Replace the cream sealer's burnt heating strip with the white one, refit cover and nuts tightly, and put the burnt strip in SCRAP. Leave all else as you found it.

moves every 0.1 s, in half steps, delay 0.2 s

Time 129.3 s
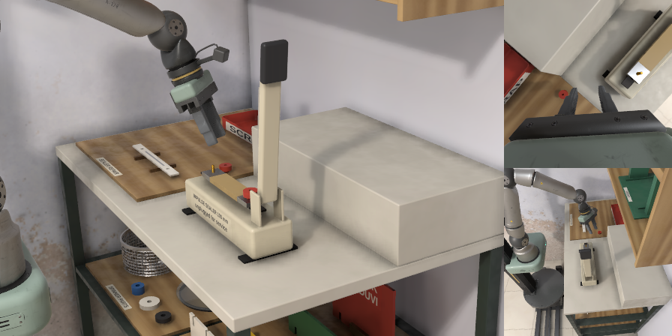C521 R481633644535593488464501407039e387543613

R512478410499582503500e516512537
R516482408501582502500e526518546
R518490414502584499500
R520496415502586499500
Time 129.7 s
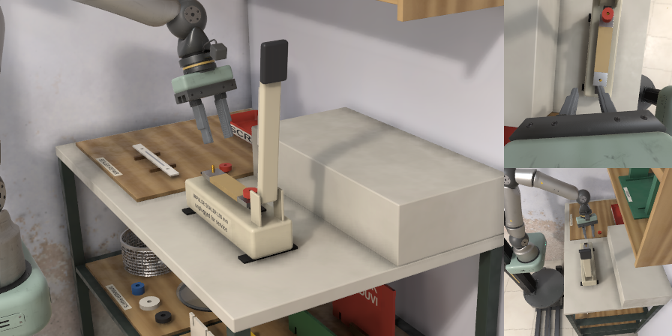C521 R484626621517594470412500452036e391545620

R524504418503586501500
R527508422503584501500
R528512425498576501500
R528514432496564501500
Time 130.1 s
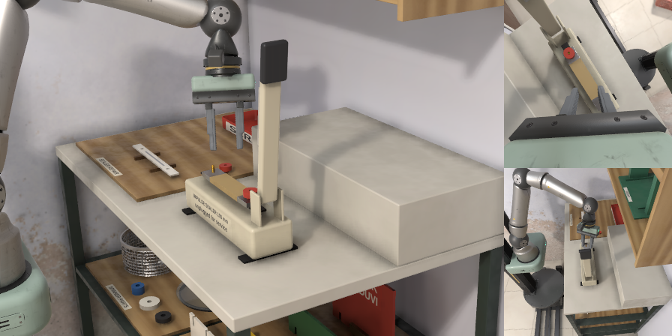C521 R488625605497594467400500508036e401551628

R527518441498548501500
R523520450498534501497
R516518467498522501500
R511516482500512500500
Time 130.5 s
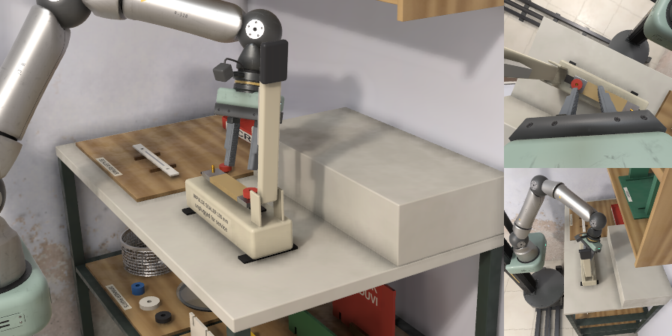C521 R494628589481594472417500556036e419560631

R506512492
R504508499
R500504500500500500500
hold
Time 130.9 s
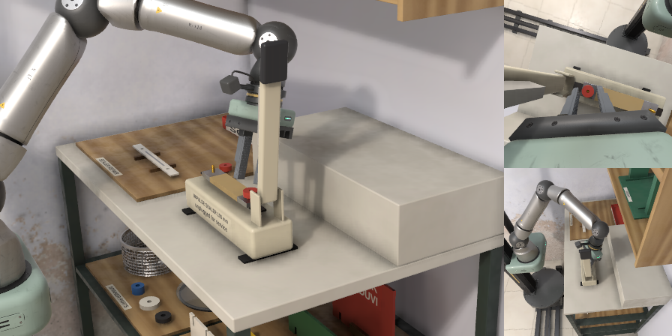C521 R497632584477594474424500565033e426564630

hold
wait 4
R500504500
R500510500
R500514500
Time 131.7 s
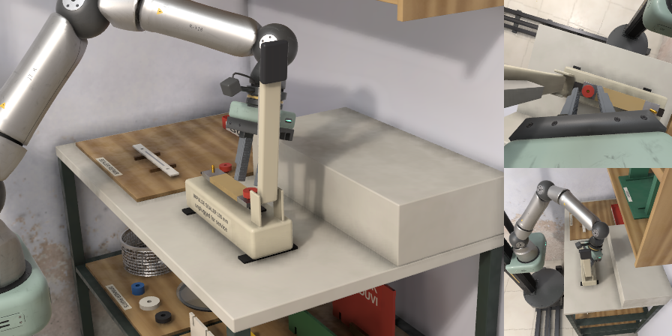C521 R497633584477594474424500565033e426564630

R500516500
R500518500
R500516500
R500512500
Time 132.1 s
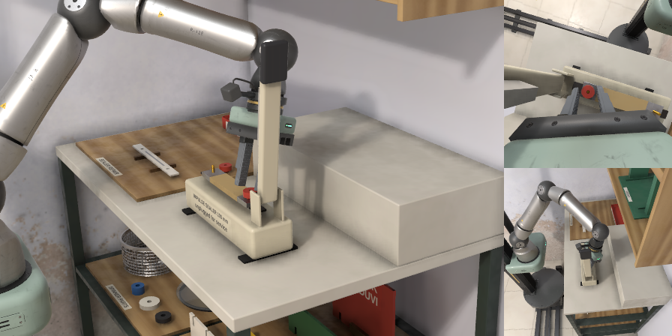C521 R497635584477594474424500565033e426565631

R500508500
hold
R500502500
R500502500500500500483
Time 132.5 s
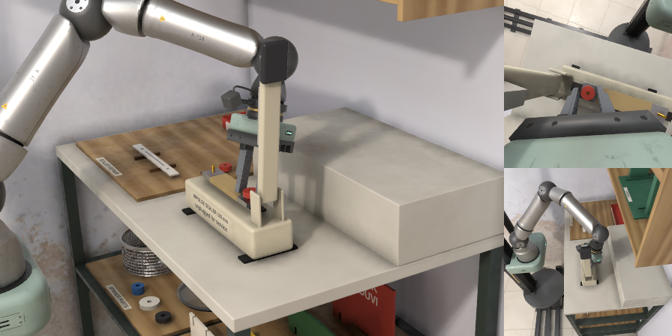C521 R497638584477594474424500565033e427565631

hold
hold
hold
hold
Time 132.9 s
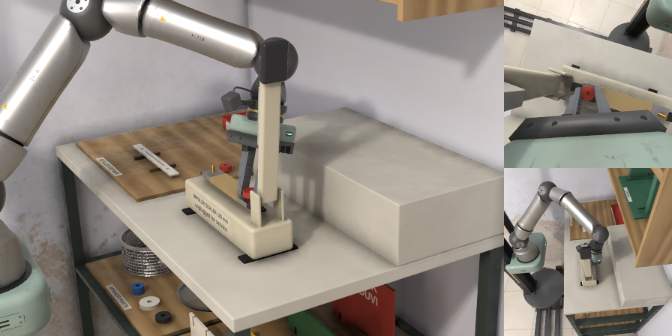C521 R497638584477594474424500565024e427566631

R501500502500500500490
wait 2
R500500500500476500500
R502500499500448500500
R502500499500418500500
R502500499500394500500
R502500499502384499500
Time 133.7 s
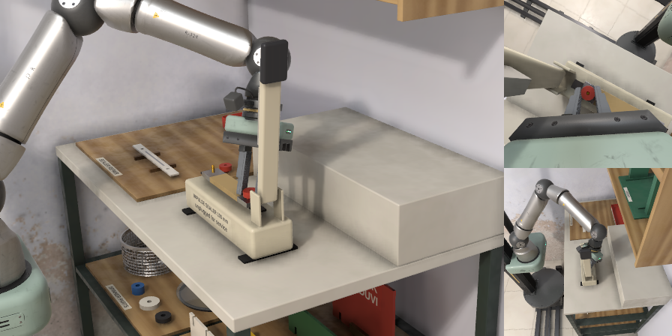C521 R497638584488594467406500533024e420560630

R503500501502384499500
R501500502502384499500
R501500502502386499500
R501500502501394502500
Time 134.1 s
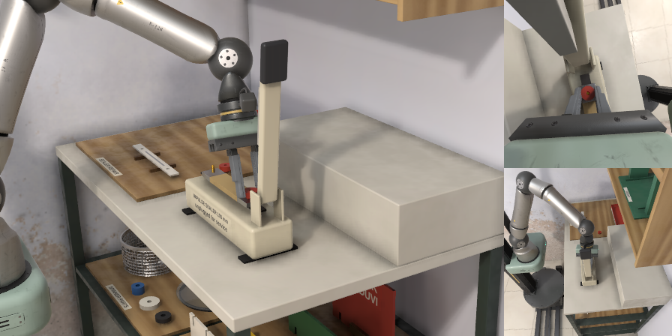C521 R497638584515594469410500457024e409550620

R501500502501402502500
R499500503500410500500
R498500501500416500500
R498500501500450500510
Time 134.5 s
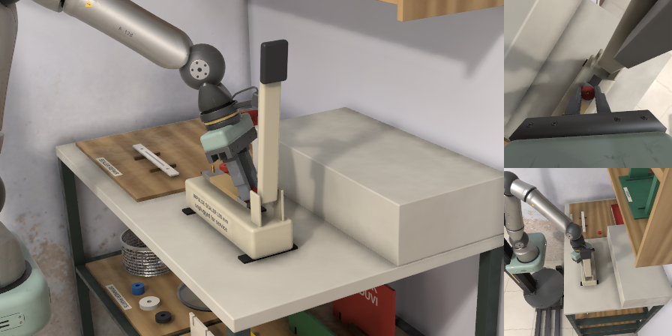C521 R498638584532594489468500405024e399543603

R497500499500508500500
R499500498501554502500
R500500500500578500500
R500500500500588500500e518512553
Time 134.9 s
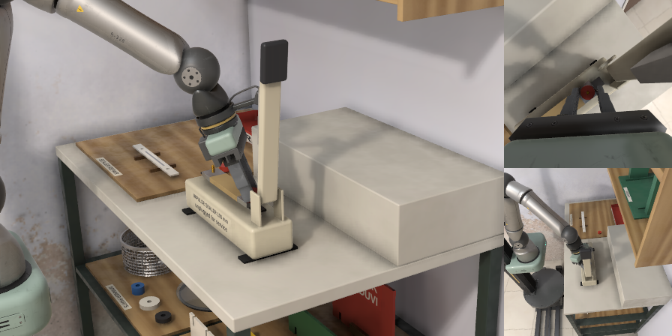C521 R497638584534594495485500401034e397542598

R499500498500600500500
R499500498500610500500
R499500498500616500500
R499500498500618500500
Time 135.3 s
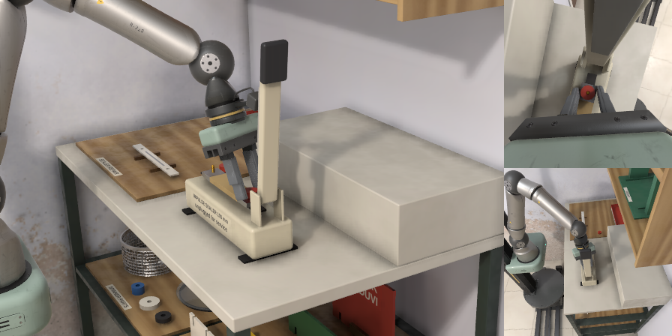C521 R497638584522594474424500435034e402545609

R498502501498616501500
R497500499500614500500
R500502500500602500500
R498502501500580500485
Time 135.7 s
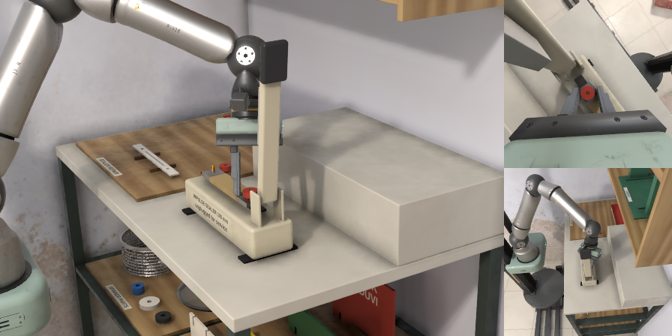C521 R497638584493594466402500519034e415556626

R498500501500526500500
R500500500500468500500
R501500497500424500500
R502500499500396500500
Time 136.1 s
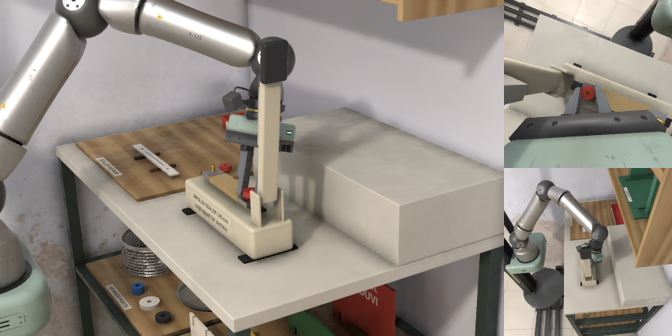C521 R497638584483594471414500551026e424563630

R502500499500384500490
R502500499500384500500
R502500499502384499500
R501500502503384501500
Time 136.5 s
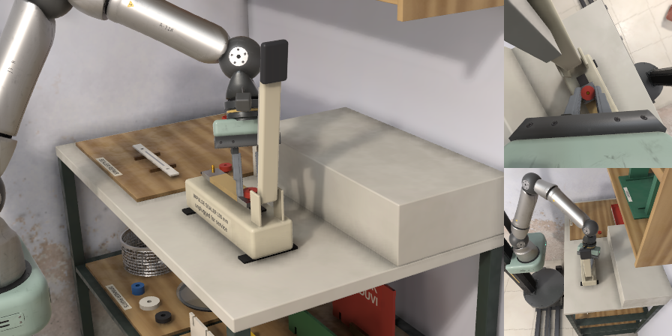C521 R497638584510594467405500469025e409550620

R501500502501392502500
R501500502500402500500
R501500502500410500500
R498498501500416500500
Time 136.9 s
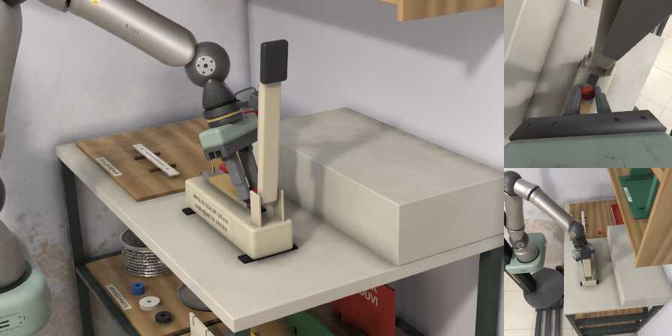C521 R498638584531594486458500409025e399543603

R498498501500434500500
R498498501500468500500
hold
hold
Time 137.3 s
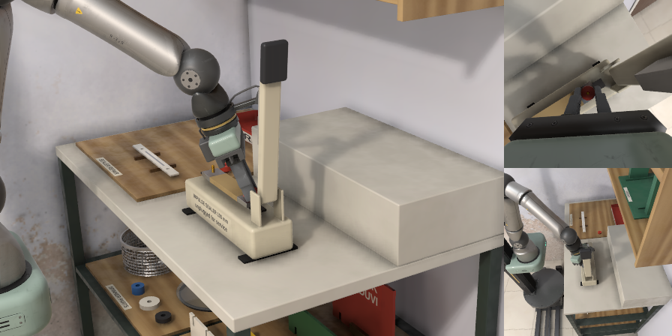C521 R498638585535594501503500400025e398543597

R497498499501524502510
R497498499501552502509
R500500500498570501500e507504534
R502502499498582501500
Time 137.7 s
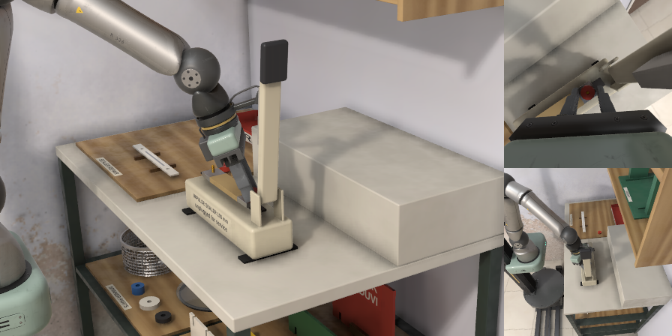C521 R497638584534594495485500401034e397543598

R500500500500594500500
R499500496500606500500
R499500498500614500500e550536587
R500500500499616498500
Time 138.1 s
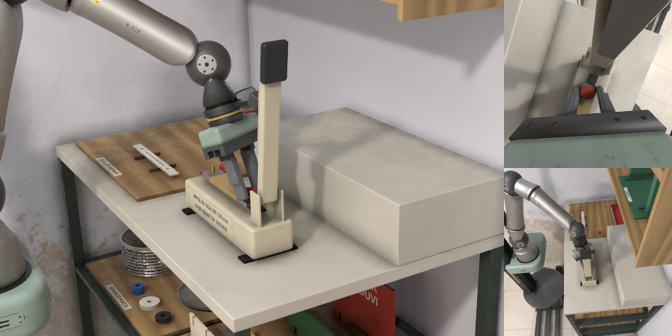C521 R497638584522594474424500435034e403546611

R498500501499616498500
R497502499500616500500
R498502501500610500500
R498502501500594500500
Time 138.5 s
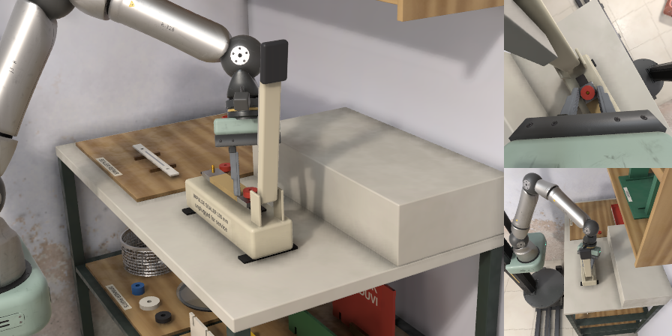C521 R497638584494594466402500519034e417557627

R500500500500556500485
R500500500500498500500
R500500500500446500500
R501500497500408500500
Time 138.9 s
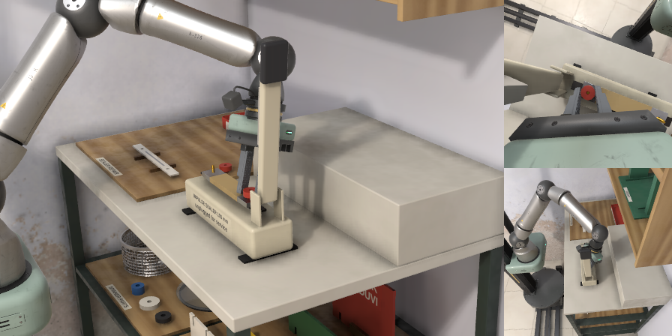C521 R497638584480594472419500559026e426564630

R502500499500388500500
R502500499500382500490
R502500499501382502500
R501500502503384501500
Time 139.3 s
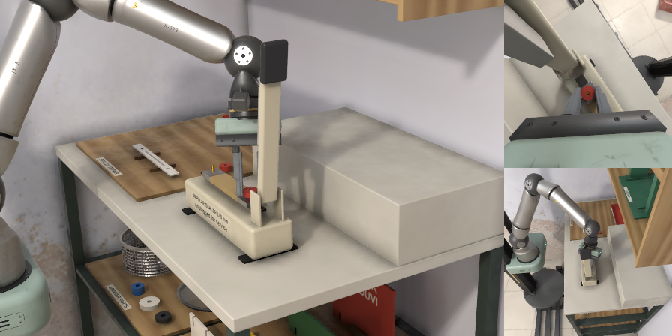C521 R497638584507594466402500481025e410552622

R501500502503388501500
R501500502500398500500
R501500502500406500500
R501500502500412500500
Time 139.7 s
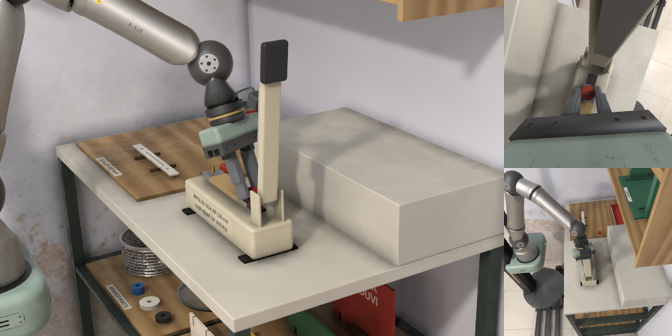C521 R498638584528594480442500419025e401545608

R500500500500424500510
R500500500500472500509
R500500500500528500500
R498500501500566500500
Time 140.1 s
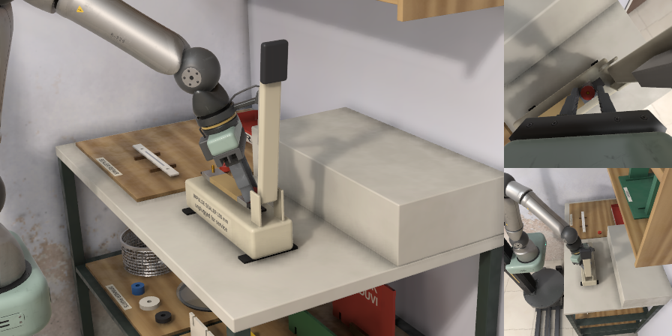C521 R498638584534594498495500400035e398542598

R499500498500584500500
R500500500500592500500e524514559
R500500500500604500500
R499500498500614500500
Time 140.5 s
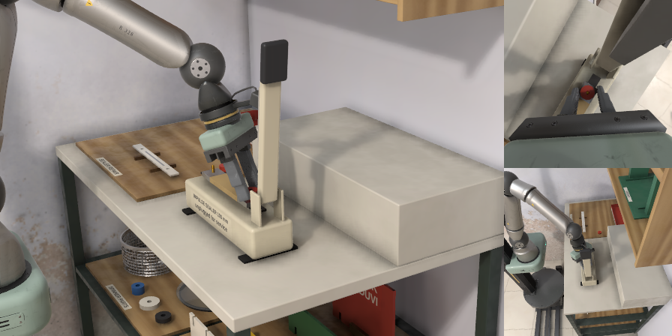C521 R497638584529594482448500415034e399543602

R499500496500616500500
R498500501500616500500
R498500501500616500500
R500502500500610500500
